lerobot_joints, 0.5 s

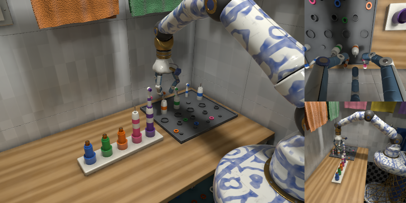R joints 1 52 -7 67 6 61 -67, 646 -50 120, 0 -1 -100, 52 86 -1, 40, tips 0 -28 146, 24 14 146, -24 14 146. Torso joints 578. Base. Camera -53 477 567, 72 -48 -50, -56 -83 -2
{"j1.pos": 0.8, "j2.pos": 52.0, "j3.pos": -7.0, "j4.pos": 67.5, "j5.pos": 5.7, "j6.pos": 60.7, "j7.pos": -66.9, "grip.pos": 28, "thumb_x.pos": 0.0, "thumb_y.pos": -28.0, "thumb_z.pos": 146.4, "index_x.pos": 23.8, "index_y.pos": 14.2, "index_z.pos": 146.2, "middle_x.pos": -24.1, "middle_y.pos": 13.9, "middle_z.pos": 146.4, "t1.pos": 578.3, "forward.pos": 0.0, "left.pos": 0.0, "turn_left.pos": 0.0}

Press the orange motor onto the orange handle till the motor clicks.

{"j1.pos": 1.3, "j2.pos": 55.9, "j3.pos": -6.4, "j4.pos": 67.6, "j5.pos": 5.8, "j6.pos": 57.2, "j7.pos": -67.0, "grip.pos": 28, "thumb_x.pos": 0.0, "thumb_y.pos": -27.2, "thumb_z.pos": 146.9, "index_x.pos": 23.5, "index_y.pos": 13.9, "index_z.pos": 146.3, "middle_x.pos": -23.5, "middle_y.pos": 13.6, "middle_z.pos": 146.7, "t1.pos": 578.3, "forward.pos": 0.0, "left.pos": 0.0, "turn_left.pos": 0.0}
